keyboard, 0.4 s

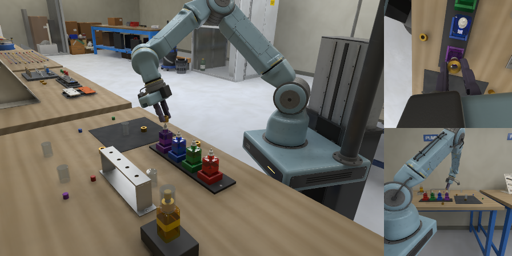R -79 319 842, 36 91 -19, -49 1 -87, 22. Base. Camera 448, 1 40 92, 100 -2 0

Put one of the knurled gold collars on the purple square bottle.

> f21 s1 x10
